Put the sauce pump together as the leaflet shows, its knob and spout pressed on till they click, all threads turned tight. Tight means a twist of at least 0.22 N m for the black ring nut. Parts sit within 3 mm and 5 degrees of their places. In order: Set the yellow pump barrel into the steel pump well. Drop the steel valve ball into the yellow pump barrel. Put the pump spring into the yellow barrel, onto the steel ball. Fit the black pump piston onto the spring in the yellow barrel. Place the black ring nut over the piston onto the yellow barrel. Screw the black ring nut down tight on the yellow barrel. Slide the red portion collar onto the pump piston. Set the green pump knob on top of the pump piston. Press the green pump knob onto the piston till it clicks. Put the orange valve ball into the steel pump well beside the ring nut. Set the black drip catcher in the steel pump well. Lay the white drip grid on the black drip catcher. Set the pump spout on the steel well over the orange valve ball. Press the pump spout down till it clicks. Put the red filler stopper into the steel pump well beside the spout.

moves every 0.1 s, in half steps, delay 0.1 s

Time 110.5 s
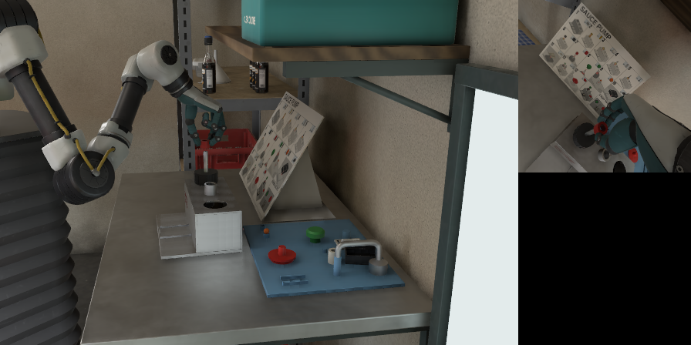C517 R468578570500600500591500541016t515531624i524562626m506562625r490543556l478542551e413583511

hold
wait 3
R498498502
R499500504
hold
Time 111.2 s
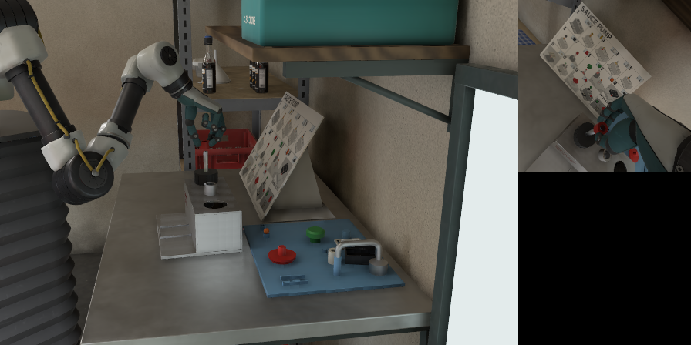C517 R468579570500600500591500541016t515531624i524562626m506562625r490543556l478542551e412583511

Rt501513496i498491497
hold
hold
R500502498501500496500
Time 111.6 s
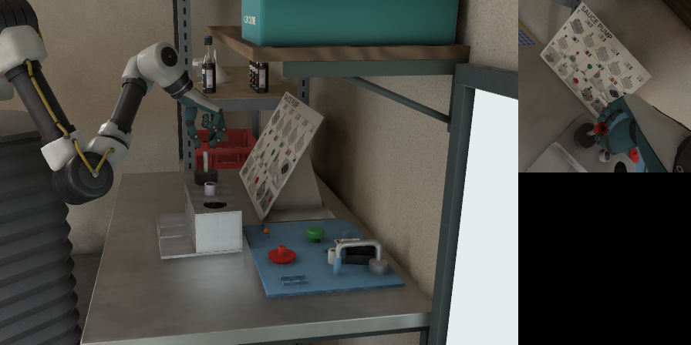C517 R468579570500600500591500541016t514531624i524561626m506562625r490543556l478542551e412583511

R499508496503500493500
R499518496503500495500
R498526500
R497540503
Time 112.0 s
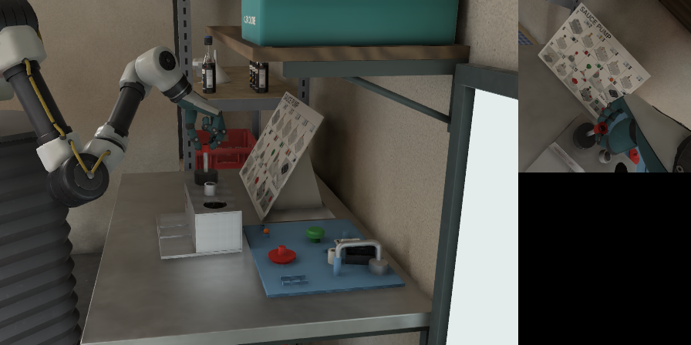C517 R469582569503600502591497541016t514531624i524561626m506562625r490543556l478542551e410584506

R497552503
R498546502
R498534502t502510498i499494499m500496499
R498516502t501503499i500498499m500499499
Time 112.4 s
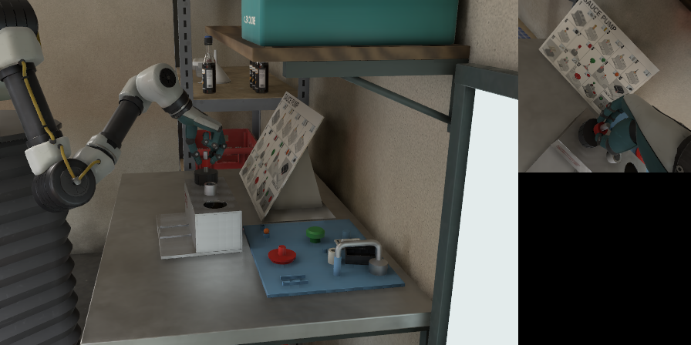C517 R469591569502600502591497541016t514531624i524561626m506562625r490543556l478542551e403586505

Rt500499500i500501500m500501500
Rt500497500i500503500m500503500
Rt500495500i500505500m500505500
Rt500492500i499510500m500509500r500498503l500500503
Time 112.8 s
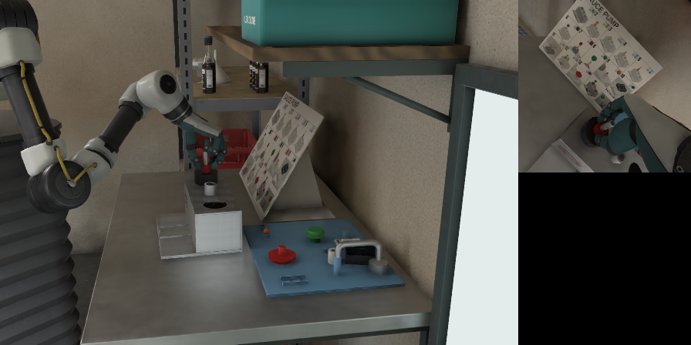C517 R469593569503600502591497541020t514528625i524564626m506564625r490543556l478542551e402586505

Rt500495500i499507500m500506500r500498506l500499503
Rr500499504l501498506
Rt501500500r500499503
Ri500499500r500500502l500500503
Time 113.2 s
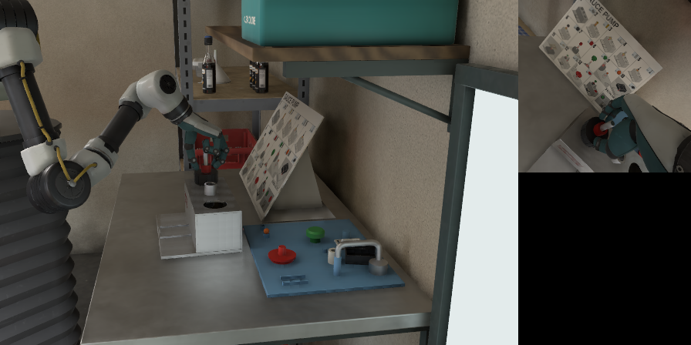C517 R469593570503600502591497541033t514523625i523571626m506571625r490541561l479540555e402586505

Rl500500502
Rr500500502l500500502
Rr500500502l501499502
Rr500500502
Rr500500502
hold
R504490499t500489500i500511500m500511500
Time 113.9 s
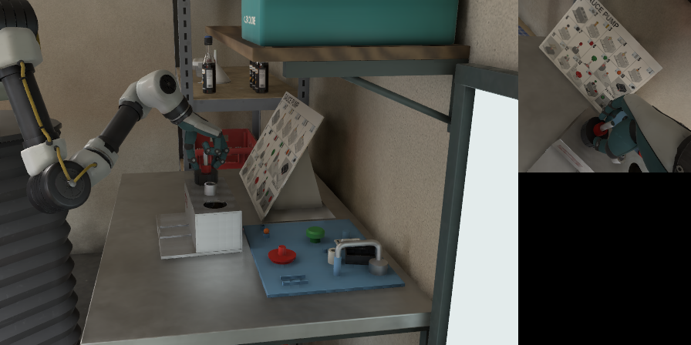C517 R469593570503600502591497541033t515523625i523571626m506571625r490541565l479539559e402586505

R513474493t500488500i500512500m500512500
R535468482500502500500
R561476468500506500500
R581490458500508502500
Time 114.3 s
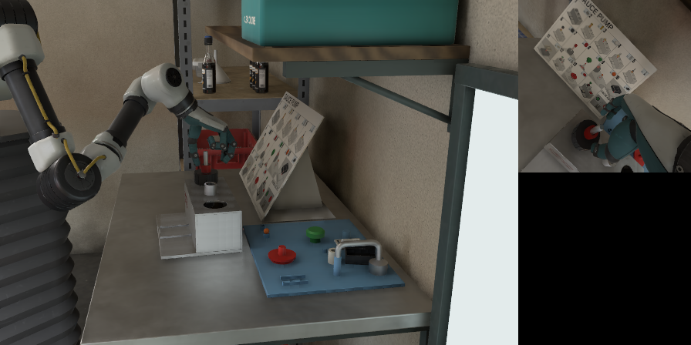C517 R476588566503600502592497539056t515511625i523582626m506582625r490541565l479539559e415578495

R595500455500508502500
R602512460498506500500
R602528468498502500500
R598540471500498500500
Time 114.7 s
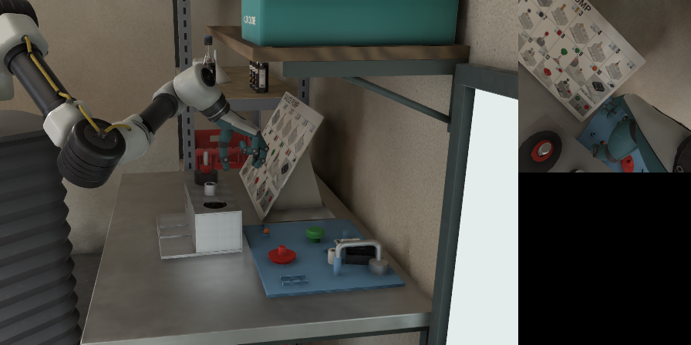C517 R496591558501600501593499536057t515511625i523582626m506583625r490541565l479539559e428561483

R593548466500494500500
R590550454498494498500
R586548445498494498500
R583546439
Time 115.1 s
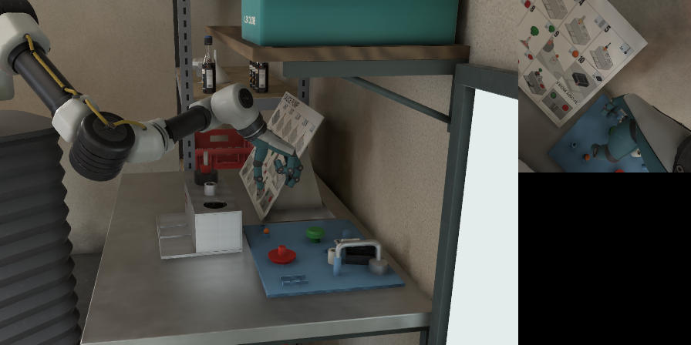C517 R515601549500600500592500539057t515511625i523582626m506583625r490541565l479539559e432560486

R580544436500496498500
R573542439
R557538453
R538536467500498500500
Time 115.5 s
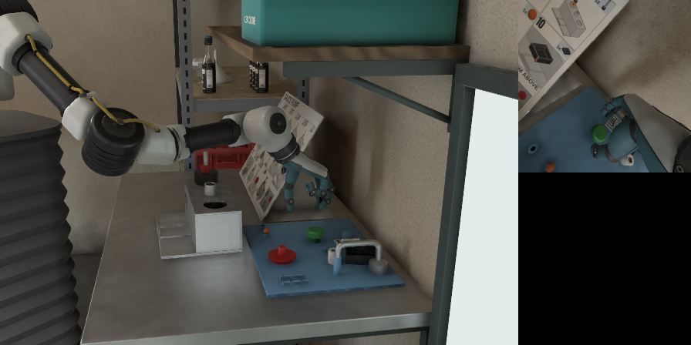C517 R531610537500600500592500540057t515511625i523582626m506583625r490541565l479539559e435559491

R517530486
R502520498
R497510503
R496500501498500498500
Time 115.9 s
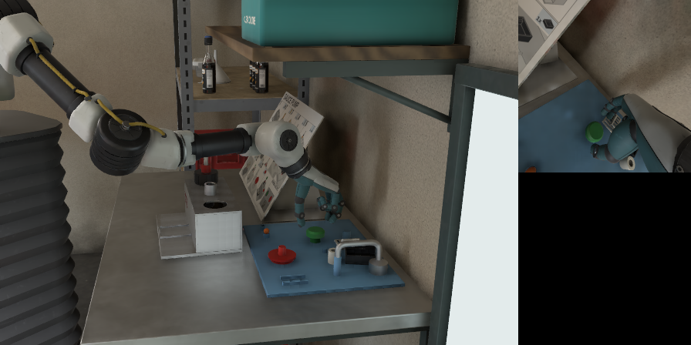C517 R533615535500600500591500541057t515511625i523582626m506583625r490541565l479539559e436561495

hold
hold
R496510501
R496524501t500506500i500496500m500495500
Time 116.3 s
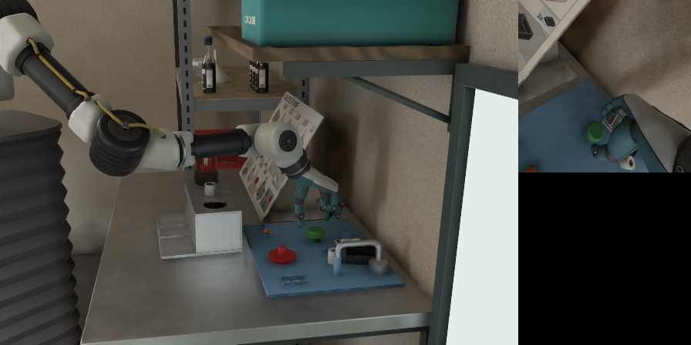C517 R533617535500600500591500541057t515511625i523582626m506583625r490541565l479539559e436561495

R496526501
R498518500i500496500m500495500
R498508500t500505500i500495500m500495500
Ri500494500m500495500
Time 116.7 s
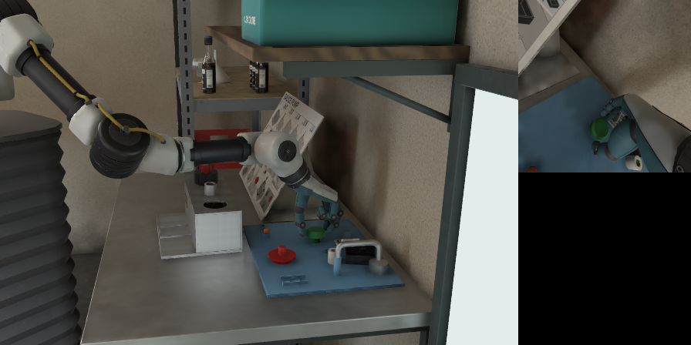C517 R533621535500600500591500541046t515517625i523578626m506577625r490541565l479539559e435563498

Rt500504500i500494500m500495500
Rt500504500i500493500m500495500
Rt500504500i500493500m500495500
Rt500500499i500498500m501495500
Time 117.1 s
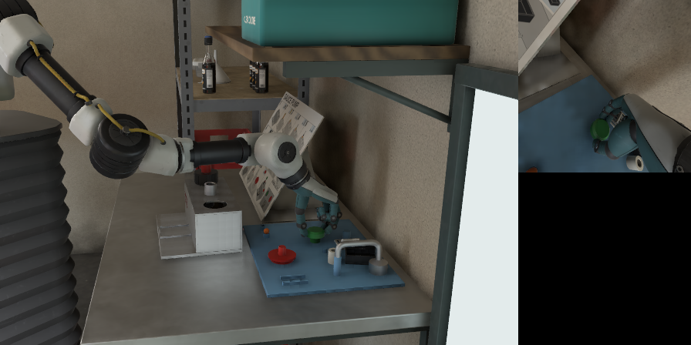C517 R533621535500600500591500541037t515519625i524571626m506571626r490541565l479539559e435563498

Rt500507499i500496499m500498499
Rt501519495i499491497m500494497r500500498l500500498
Rt503530492i499486496m499490496r500500497
Rt503530491i498485496m500488496l501500497
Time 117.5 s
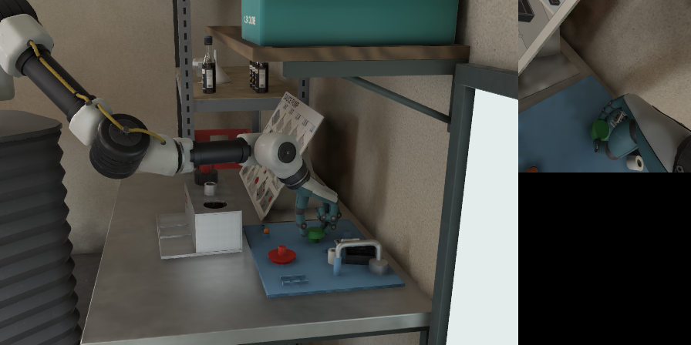C517 R533621535500600500591500541034t515521624i524570626m506570625r490541563l479539557e435563498

Ri498484496m500487496r500500497
Rr500500497l501501497
R496494501
Rr500500497l500500498
Rl500500498
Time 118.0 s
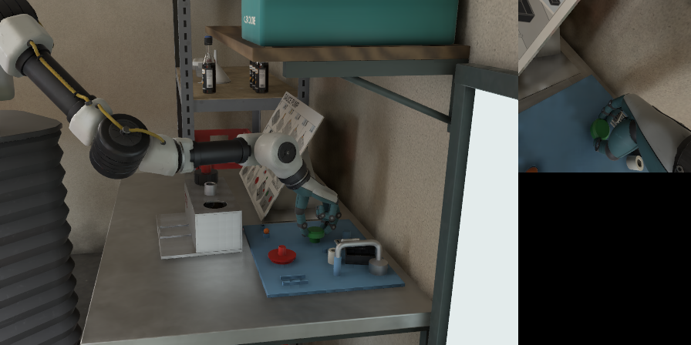C517 R533621535500600500591500541034t515522624i524570626m506570625r490541560l479540555e435563497

hold
R498496500t504529491r500501498l500501498
R496486501
R493466504
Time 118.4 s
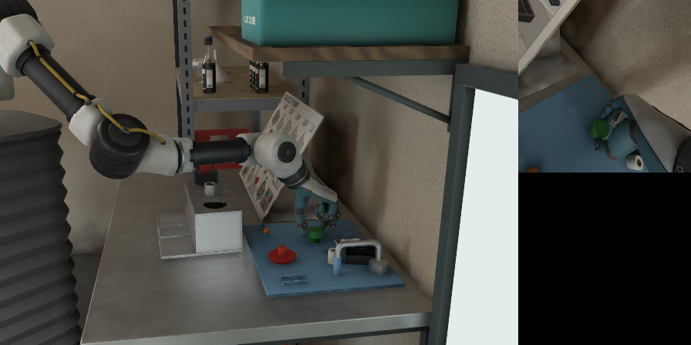C517 R533620535500600500591500541034t515522624i524570626m506570625r490541557l479540552e435563497

R472454512500502500500r499501499l500501499
R442456527500506500500
R417460542500510500500
R409456554500512500500r500501499
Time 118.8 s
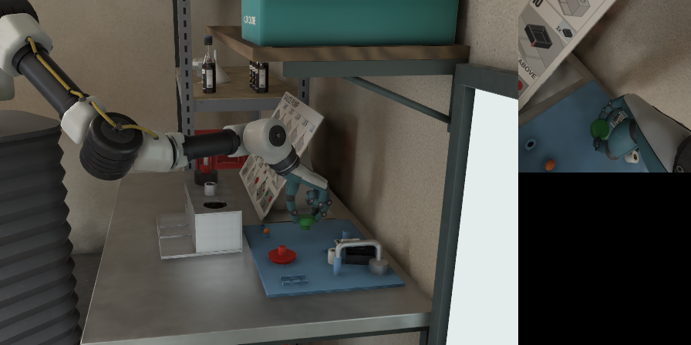C517 R523612539500600500593500537034t515522624i524570626m506570625r490542557l478541552e432561487

R415448563500510500500
R425440569500508500500
R433436570
R436430571
